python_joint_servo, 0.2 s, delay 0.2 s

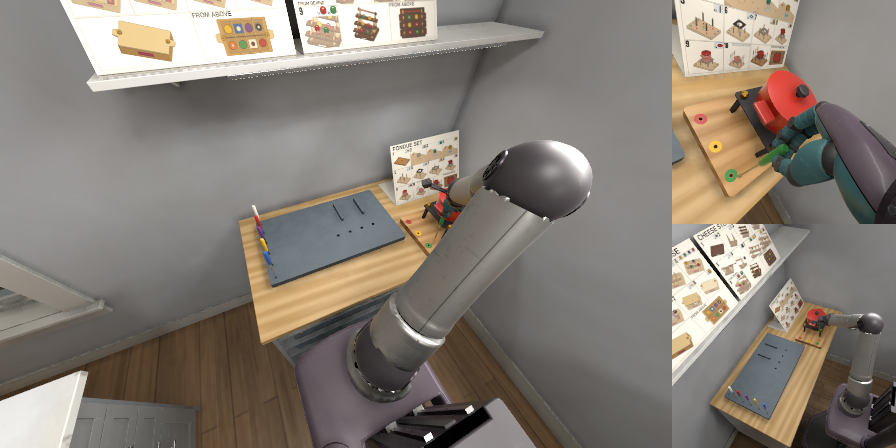R joints 73 33 20 100 -55 14 50, 377 -477 230, 1 -5 -100, 51 -86 5, 1, tips 15 38 124, 24 60 126, 6 49 124, -10 38 59, -21 40 54. Torso joints 810. Base. Camera 13 120 833, 60 -26 -76, -39 -92 0
arm.servo_j([1.268, 0.580, 0.354, 1.738, -0.964, 0.244, 0.867])
arm.gripper.move(0.001)
arm.move_thumb(0.015, 0.038, 0.124)
arm.move_index(0.024, 0.060, 0.126)
arm.move_middle(0.006, 0.049, 0.124)
arm.move_ring(-0.010, 0.038, 0.059)
arm.move_little(-0.021, 0.040, 0.054)
torso.move(0.810)
base.move(0.000, 0.000, 0.000)

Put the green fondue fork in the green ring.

arm.servo_j([1.255, 0.583, 0.334, 1.739, -0.973, 0.235, 0.881])
arm.gripper.move(0.000)
arm.move_thumb(0.016, 0.047, 0.121)
arm.move_index(0.022, 0.052, 0.124)
arm.move_middle(0.006, 0.049, 0.123)
arm.move_ring(-0.010, 0.038, 0.058)
arm.move_little(-0.020, 0.041, 0.055)
